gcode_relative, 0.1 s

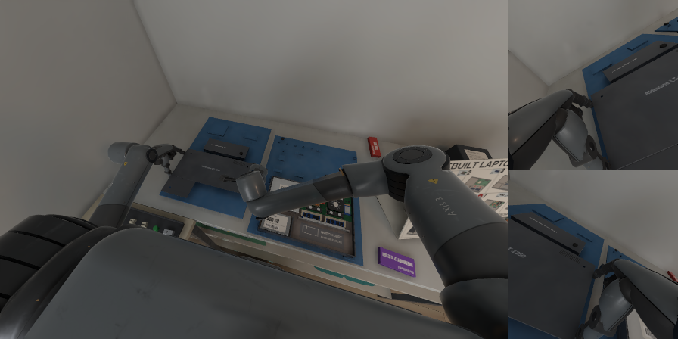R 444 117 33, 3 13 -99, 99 -11 1, 67, tips 16 -11 122, 29 102 124, 6 44 75, -13 40 67. L 444 467 34, 2 -13 -99, -100 -10 -1, 70, tips 16 11 121, 29 -107 123, 6 -44 75, -13 -40 67. Base. Head 15 57. Camera 118 19 642, 53 15 -84, 27 -96 0

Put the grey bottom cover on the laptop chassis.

T1 G91 G1 X0.0 Y0.0 Z0.0 A0.0 B0.0 C0.0 S60.4
T1 M100 (thumb) 0.1 1.0 0.3
T1 M100 (index) -0.2 -1.5 0.3
T2 G91 G1 X0.0 Y0.0 Z0.0 A0.0 B0.0 C0.0 S68.0
T2 M100 (thumb) 0.2 -1.0 0.1
T2 M100 (index) 0.4 1.4 -0.2
